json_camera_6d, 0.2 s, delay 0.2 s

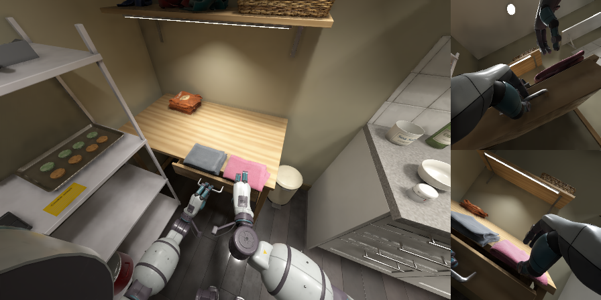R 66 160 690, 9 -9 99, 9 -99 -10, 50, tips 22 23 153, 30 94 155, 6 94 155. L -87 215 838, 52 -50 69, -10 77 63, 1, tips 22 -48 151, 29 -70 154, 6 -68 152. Base. Head 12 48. Camera 1506, 0 -67 -74
{"right": {"position": [0.066, 0.160, 0.690], "rotation": [-0.991, -0.102, 0.084, 0.093, -0.991, -0.100], "gripper": 0.050, "thumb": [0.022, 0.023, 0.153], "index": [0.030, 0.094, 0.155], "middle": [0.006, 0.094, 0.155]}, "left": {"position": [-0.087, 0.215, 0.838], "rotation": [0.848, 0.397, -0.350, -0.097, 0.767, 0.634], "gripper": 0.001, "thumb": [0.022, -0.048, 0.151], "index": [0.029, -0.070, 0.154], "middle": [0.006, -0.068, 0.152]}, "base": [0.000, 0.000, 0.000], "head": [0.209, 0.837]}

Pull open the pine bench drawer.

{"right": {"position": [0.066, 0.160, 0.688], "rotation": [-0.991, -0.102, 0.085, 0.093, -0.990, -0.102], "gripper": 0.050, "thumb": [0.022, 0.023, 0.153], "index": [0.031, 0.093, 0.155], "middle": [0.006, 0.094, 0.155]}, "left": {"position": [-0.109, 0.255, 0.800], "rotation": [0.847, 0.401, -0.349, -0.098, 0.763, 0.639], "gripper": 0.000, "thumb": [0.024, -0.070, 0.143], "index": [0.029, -0.055, 0.147], "middle": [0.006, -0.066, 0.150]}, "base": [0.000, 0.000, 0.000], "head": [0.208, 0.837]}
